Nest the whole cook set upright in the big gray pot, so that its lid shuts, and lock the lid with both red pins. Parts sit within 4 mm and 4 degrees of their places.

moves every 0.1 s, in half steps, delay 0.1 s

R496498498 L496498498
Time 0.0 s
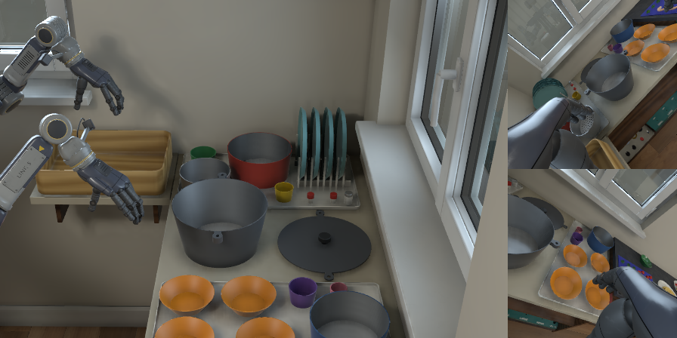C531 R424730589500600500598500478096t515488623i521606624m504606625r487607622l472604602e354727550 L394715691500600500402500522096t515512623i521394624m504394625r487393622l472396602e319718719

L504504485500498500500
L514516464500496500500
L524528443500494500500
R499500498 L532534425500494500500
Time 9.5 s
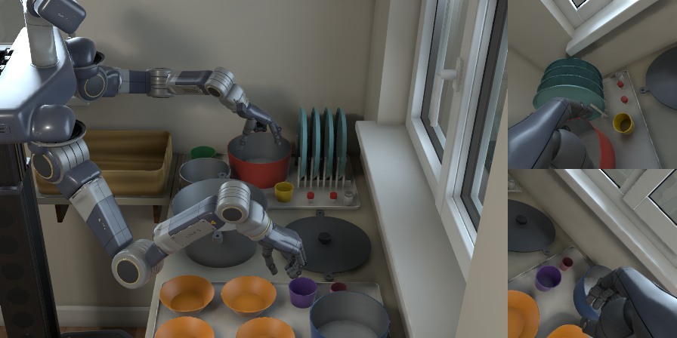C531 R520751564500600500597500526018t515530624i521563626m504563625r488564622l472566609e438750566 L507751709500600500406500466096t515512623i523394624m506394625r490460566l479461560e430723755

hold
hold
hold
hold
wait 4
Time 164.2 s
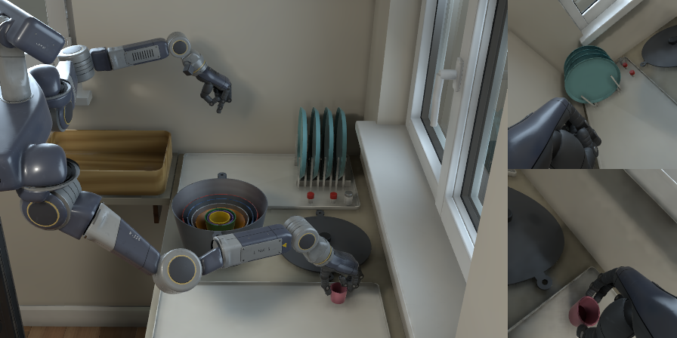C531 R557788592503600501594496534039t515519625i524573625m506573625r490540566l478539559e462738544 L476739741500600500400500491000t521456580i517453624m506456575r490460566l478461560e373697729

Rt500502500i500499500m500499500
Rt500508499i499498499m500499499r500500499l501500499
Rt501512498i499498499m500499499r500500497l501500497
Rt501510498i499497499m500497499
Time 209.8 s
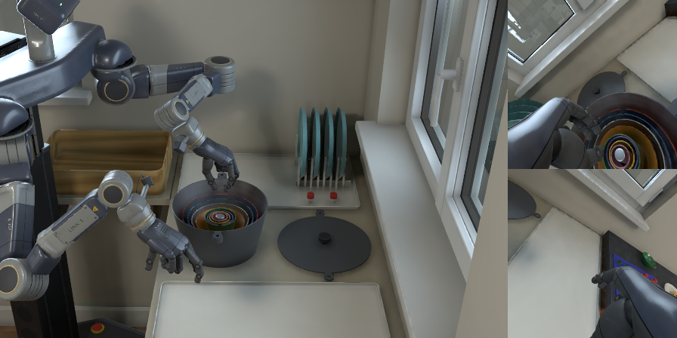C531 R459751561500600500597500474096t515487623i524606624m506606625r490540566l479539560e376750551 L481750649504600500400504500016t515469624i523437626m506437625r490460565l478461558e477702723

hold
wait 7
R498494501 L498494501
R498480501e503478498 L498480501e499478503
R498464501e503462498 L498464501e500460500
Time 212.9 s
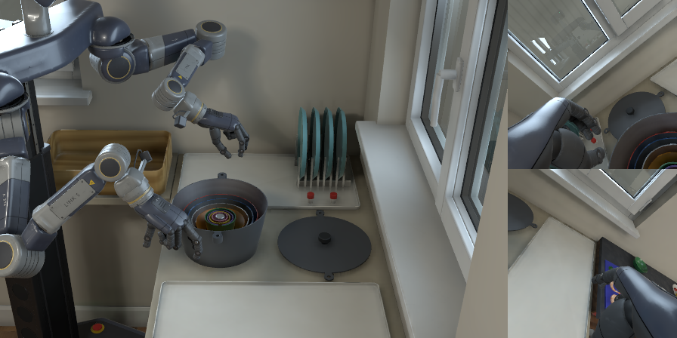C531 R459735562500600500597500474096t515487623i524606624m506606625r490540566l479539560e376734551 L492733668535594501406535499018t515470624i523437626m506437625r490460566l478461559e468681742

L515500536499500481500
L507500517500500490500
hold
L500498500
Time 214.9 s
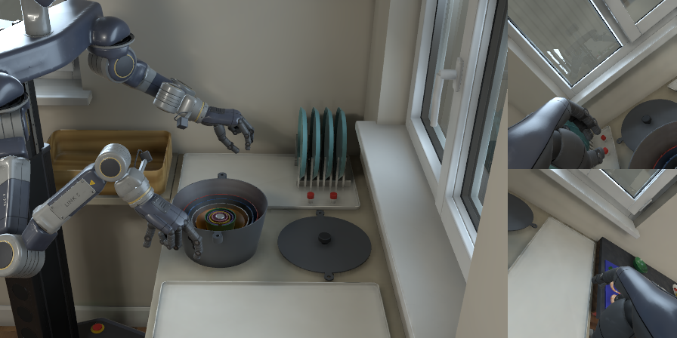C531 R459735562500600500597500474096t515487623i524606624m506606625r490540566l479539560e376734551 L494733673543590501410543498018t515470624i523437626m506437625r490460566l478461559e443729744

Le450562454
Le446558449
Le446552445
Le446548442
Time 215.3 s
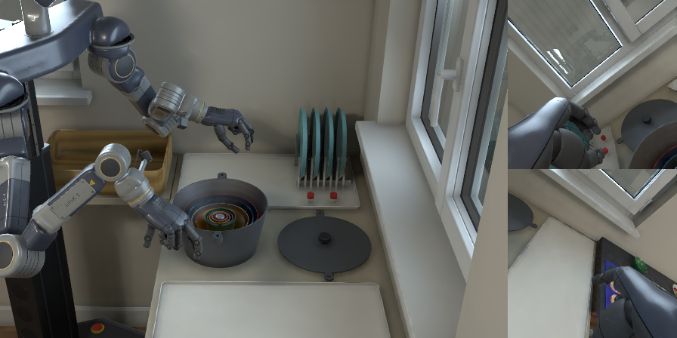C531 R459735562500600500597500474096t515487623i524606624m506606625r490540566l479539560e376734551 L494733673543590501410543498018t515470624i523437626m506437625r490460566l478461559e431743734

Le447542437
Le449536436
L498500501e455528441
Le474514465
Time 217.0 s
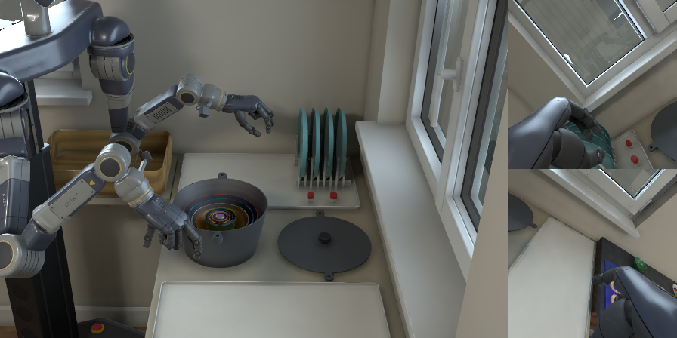C531 R459735562500600500597500474096t515487623i524606624m506606625r490540566l479539560e376734551 L510733700552585502415552498018t515470624i523437626m506437625r490460566l478461559e406753722

L551500593501498487500e509500499
L551500593501500487500e515498504
L550500594499500488500e521496510
L548500593500498490500e528494513
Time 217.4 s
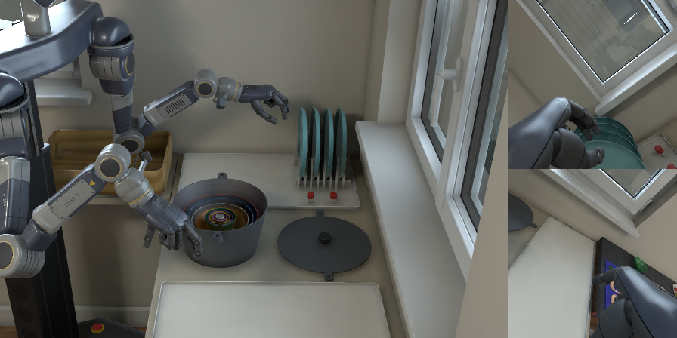C531 R459735562500600500597500474096t515487623i524606624m506606625r490540566l479539560e376734551 L524733723560580502420560498018t515470624i523437626m506437625r490460566l478461559e409752725

L547500587500498490500e532494512
L543500577500498490500e531492510
L534500561502498492500e523490516
L523498545500500493500e513490520
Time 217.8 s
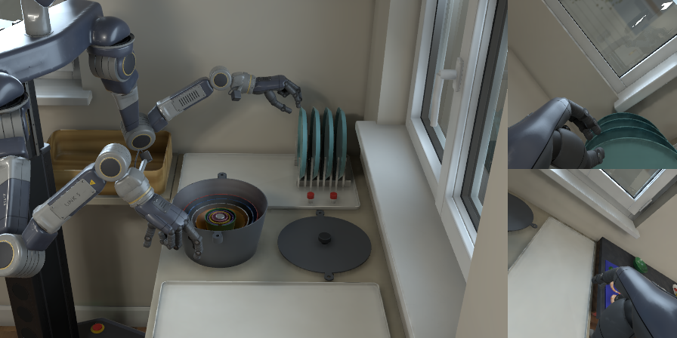C531 R459735562500600500597500474096t515487623i524606624m506606625r490540566l479539560e376734551 L534734740564576503424564497018t515470624i523437626m506437625r490460566l478461559e415750728

L510498525
hold
hold
hold
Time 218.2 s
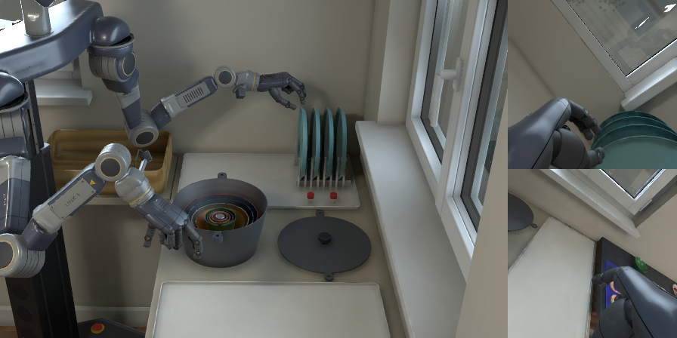C531 R459735562500600500597500474096t515487623i524606624m506606625r490540566l479539560e376734551 L536733743566575502425566497018t515470624i523437626m506437625r490460566l478461559e416749730

hold
hold
L498498497
hold
hold
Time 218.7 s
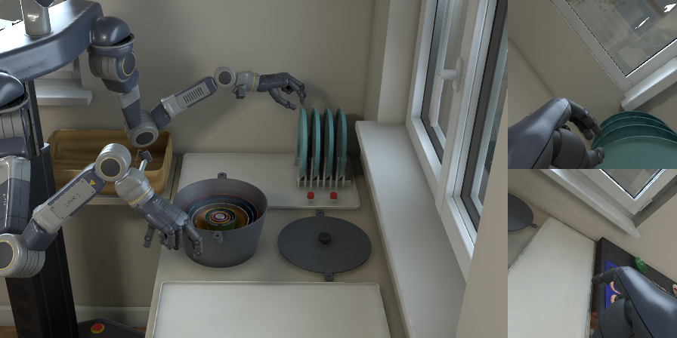C531 R459735562500600500597500474096t515487623i524606624m506606625r490540566l479539560e376734551 L536733743566575502425566497018t515470624i523437626m506437625r490460566l478461559e416750730

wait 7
L497500499
L503510498502498499500
L508520494
L514524495
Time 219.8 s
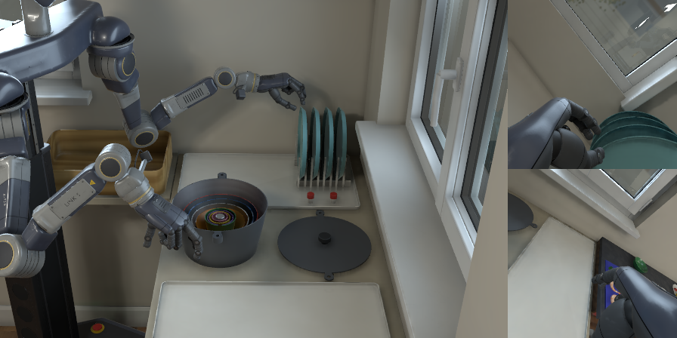C531 R459735562500600500597500474096t515487623i524606624m506606625r490540566l479539560e376734551 L536734743566575503425566497018t515470624i523437626m506437625r490460566l478461559e416750729

L516522499t500495500i500505500m500503500
L514518500t500494500i500506500m500504500
L513516501t500494500i500506500m500504501
L506508501t500495500i500506500m500504501
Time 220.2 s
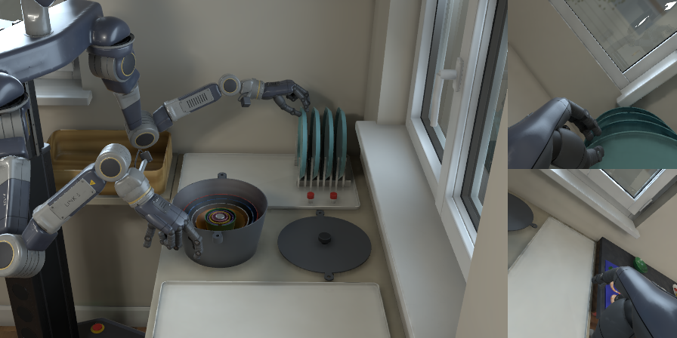C531 R459735562500600500597500474096t515487623i524606624m506606625r490540566l479539560e376734551 L540740742566575503425566497009t515465625i523442626m506440625r490460566l478461559e417750729

L500502500t500495500i500506500m500505500
Lt500495500i500506500m500506500
Lt500500499i500502499m500506499
Lt502481492i497511495m499508495r500500498l501500499
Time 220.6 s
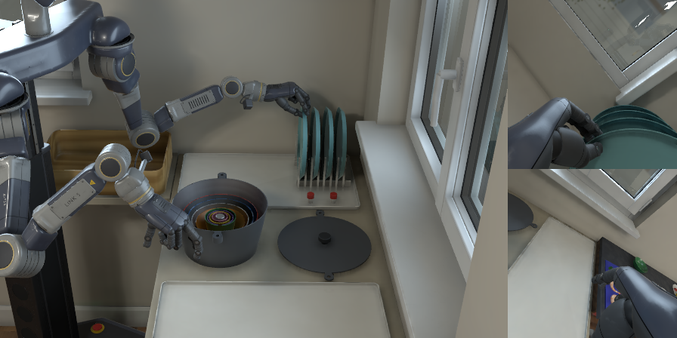C531 R459735562500600500597500474096t515487623i524606624m506606625r490540566l479539560e376734551 L541741742566575503425566497001t515462625i524446627m506445626r490460566l478461559e417750729

Lt505463479i495520490m499516489r500500497l501500497
Lt508452466i493526485m498521484r500500497
Lt509454468r500500497l500500497
Lm499521486r500500497
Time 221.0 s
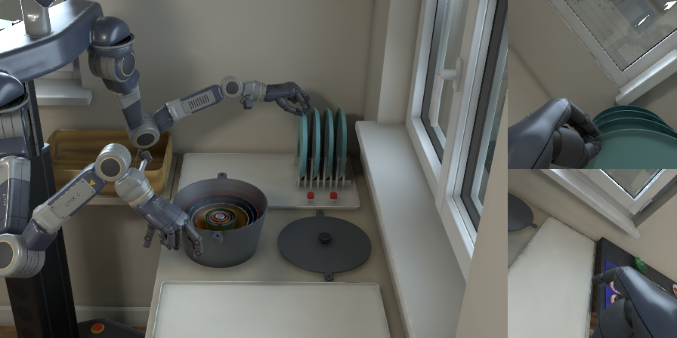C531 R459735562500600500597500474096t515487623i524606624m506606625r490540566l479539560e376734551 L541741742566575503425566497000t514458623i523448625m505448624r490460563l479461556e417750729

Lr500500497l500499498
Lt508456469r500500497l501499498
L497496502
Lr500499497l500499498
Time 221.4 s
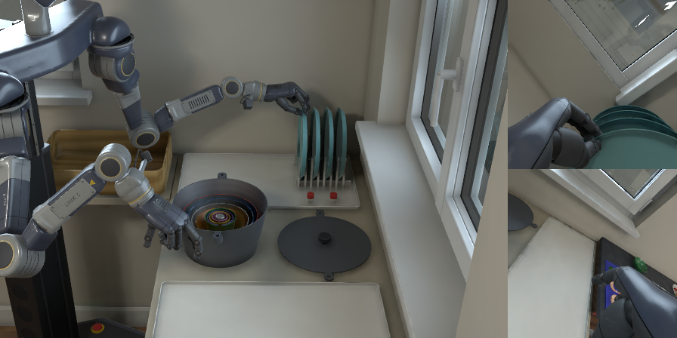C531 R459735562500600500597500474096t515487623i524606624m506606625r490540566l479539560e376734551 L541741742566575503425566497000t515458623i524448625m506448624r490460560l479460554e417750729

hold
hold
Lr499499499l500499499
hold
hold
Lr500499499
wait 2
L497474499
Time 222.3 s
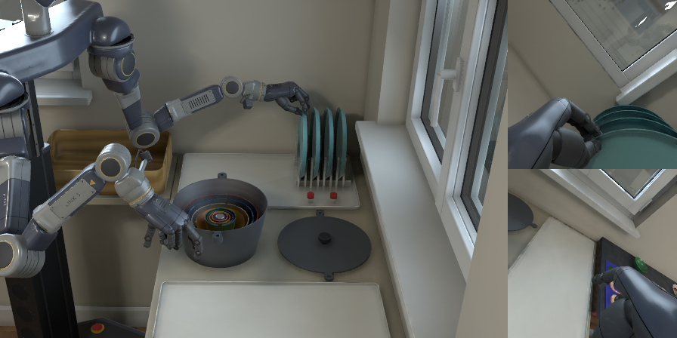C531 R459735562500600500597500474096t515487623i524606624m506606625r490540566l479539560e376734551 L541741742566575503425566497000t515458623i524448625m506448624r490458556l478458551e417750729

L497446499
L497420499
L496404501e535470541
L497392499499500503500e542460551
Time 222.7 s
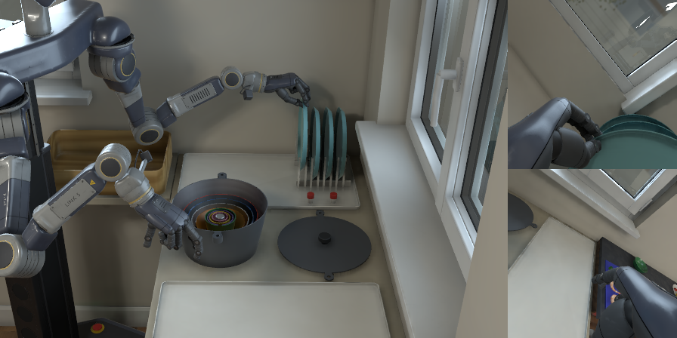C531 R459735562500600500597500474096t515487623i524606624m506606625r490540566l479539560e376734551 L541728742566575503425566497000t515458623i524448625m506448624r490458556l478458551e422746734

L496390498500500507500e551448554
L494396487502502518500e562430559
L491410472502504528500e569416559
L480444439501504533500e564424541
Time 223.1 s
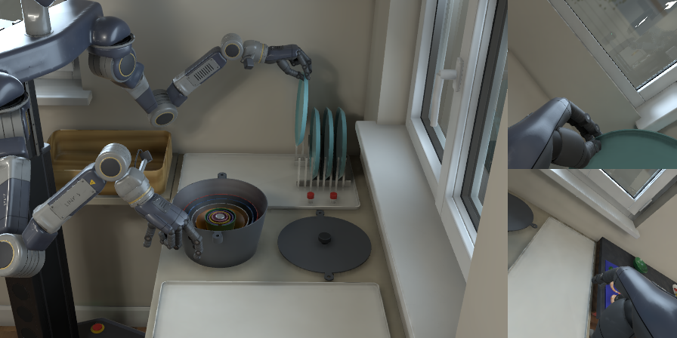C531 R459735562500600500597500474096t515487623i524606624m506606625r490540566l479539560e376734551 L540706741559581503419559498000t515458623i524448625m506448624r490458556l478458551e435731747

L470478409502504535500e557440517
L466494397503504537500e559448501
L465498395503504537500e563448493
L465506395503506537500e565452482
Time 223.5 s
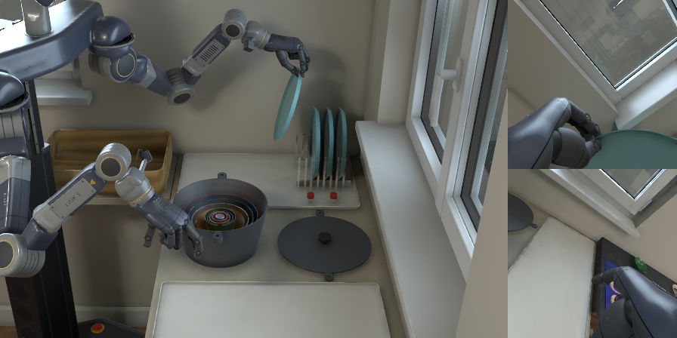C531 R459735562500600500597500474096t515487623i524606624m506606625r490540566l479539560e376734551 L535702724539592503408539501000t515458623i524448625m506448624r490458556l478458551e445722749

L466514397503506537500e564454473
L469526400501506538500e560462464
L469534405501504538500e555472456
L470544406501504538500e549484447
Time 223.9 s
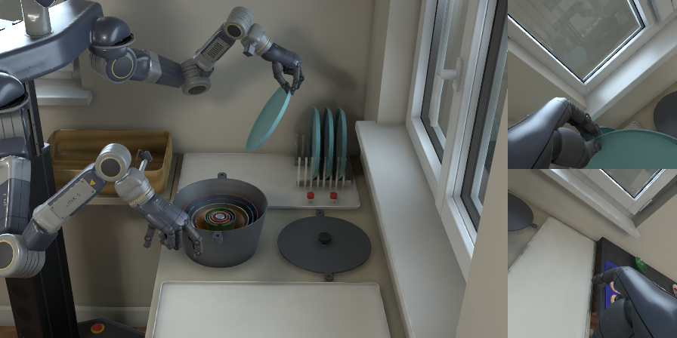C531 R459735562500600500597500474096t515487623i524606624m506606625r490540566l479539560e376734551 L526707699509600504401508506000t515458623i524448625m506448624r490458556l478458551e461711741

L473552410503506537500e540482456
L472558413502506535500e533470470
L473558414502504535500e530458477
L473560414500504536500e533454470
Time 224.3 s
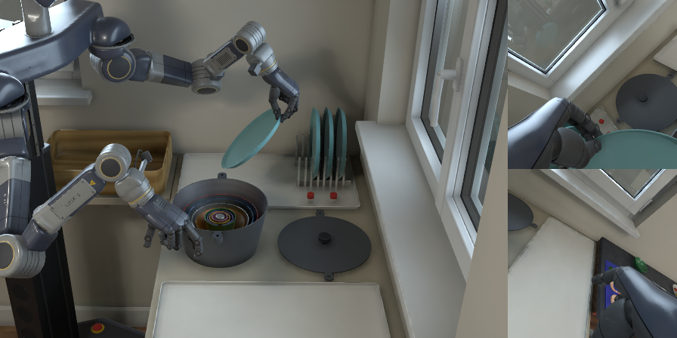C531 R459735562500600500597500474096t515487623i524606624m506606625r490540566l479539560e376734551 L520717682485599506402485509000t515458623i524448625m506448624r490458556l478458551e467708735

L473560414500504536500e532466459
L472560415502504535500e531492438
L473560414502504535500e526510424
L475558420501504533500e520516423
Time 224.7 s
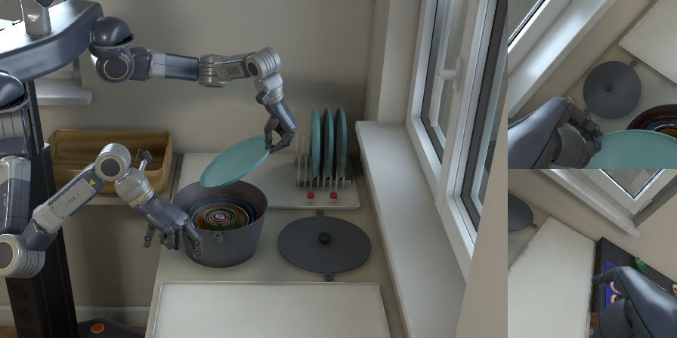C531 R459735562500600500597500474096t515487623i524606624m506606625r490540566l479539560e376734551 L514731663459591509410459511000t515458623i524448625m506448624r490458556l478458551e474701726

L476552429500504529500e514516428
L479542444501504523500e508510441
L485528460500502517500
L491514480500502510500
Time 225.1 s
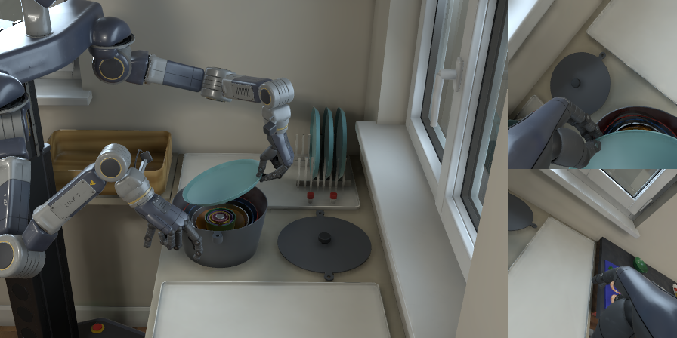C531 R459735561500600500597500474096t515487623i524606624m506606625r490540566l479539560e376734551 L508743647439579511422438513000t515458623i524449625m506448624r490458556l478458551e477705708

hold
L498498501500500500500
hold
hold
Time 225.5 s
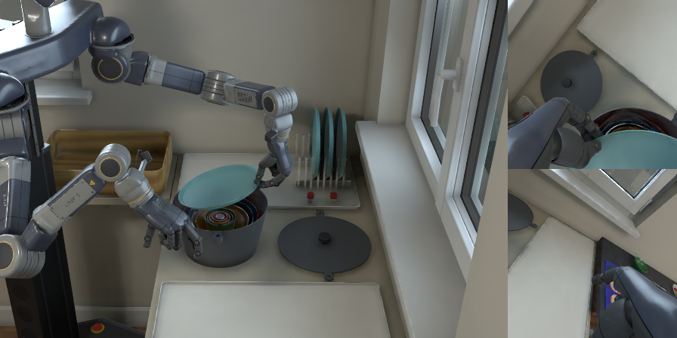C531 R459735562500600500597500474096t515487623i524606624m506606625r490540566l479539560e376734551 L507744645437577512424436514000t515458623i524449625m506448624r490458556l478458551e477705707

hold
hold
Li493526485m498520487r500499499
L497498502
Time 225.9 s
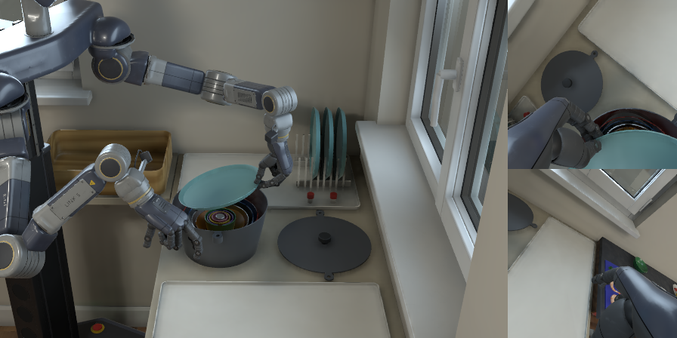C531 R459735561500600500597500474096t515487623i524606624m506606625r490540566l479539560e376734551 L507744645438577512424437514000t515458623i524449625m506448624r490458556l478458551e477705707

hold
hold
L497510502505496504500
L496524501506494505500
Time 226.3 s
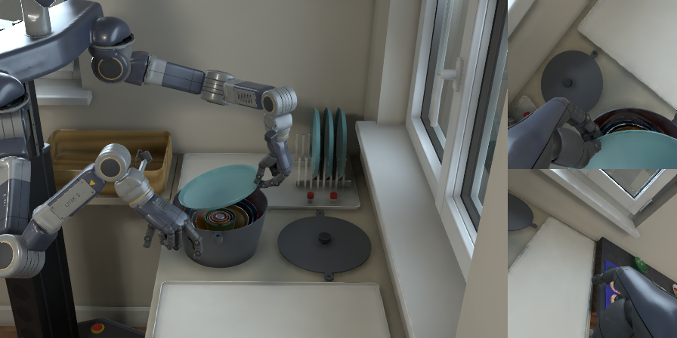C531 R459735562500600500597500474096t515487623i524606624m506606625r490540566l479539560e376734551 L507744645438577511424437514000t515458623i523449625m506448624r490457556l478458551e477705708

L496536501505496504500
L497542502
L497538502
L498528501
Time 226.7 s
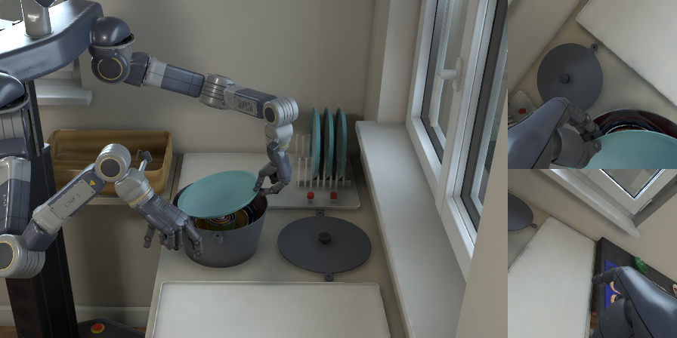C531 R459735561500600500597500474096t515487623i524606624m506606625r490540566l479539560e376734551 L507752645436576512425435509000t515458623i523449625m506448624r490457556l478458551e476708706

L498522501
L498518501
L498510501
hold
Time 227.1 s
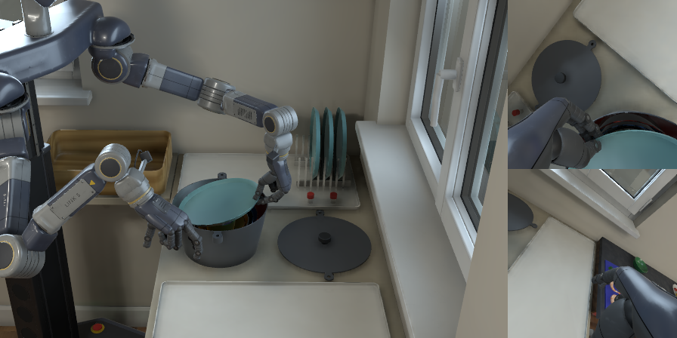C531 R459735562500600500597500474096t515487623i524606624m506606625r490540566l479539560e376734551 L507758645436576512425435509000t515458623i523449625m506448624r490457556l478458551e475711706

hold
hold
hold
Lt506463478i494522488m499516490
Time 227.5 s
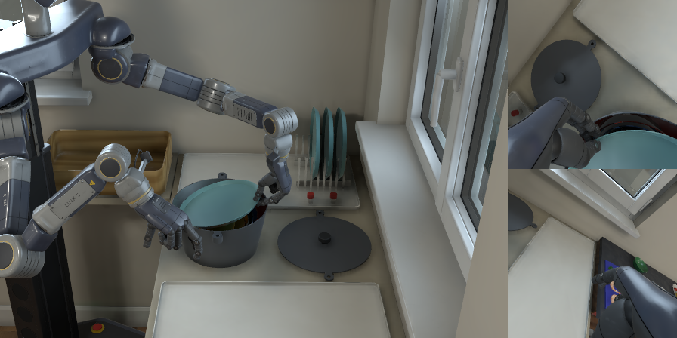C531 R459735562500600500597500474096t515487623i524606624m506606625r490540566l479539560e376734551 L507758645436576512425435509000t515458623i523449625m506448624r490457556l478458551e475711706

Lt502484494i498509497m500506497
Lt500501500i500499500m500499500
Lt500502500i500498500m500498500
Lt500502500i500497500m500497500
